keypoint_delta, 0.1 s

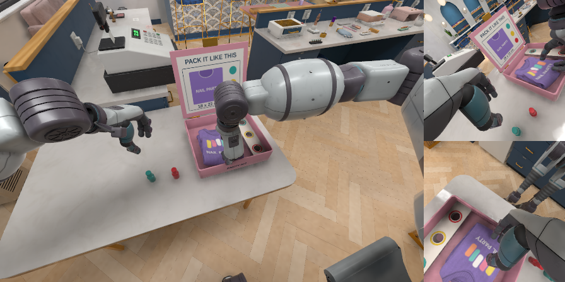R 55 511 380, -18 80 57, 24 60 -76, 40, tips 22 28 153, 30 88 155, 6 88 154. L -226 405 319, 0 100 0, -15 1 -99, 44, tips 21 -26 153, 30 -90 155, 5 -90 155. Base. Head -20 52. Camera 620, 0 79 62, 100 0 0

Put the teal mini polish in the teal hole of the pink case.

R497491501509510492504501495t500503500i500499500m500500500 L500500500499500496500500505t500500500i500500500m500500500 B500500500 E501500
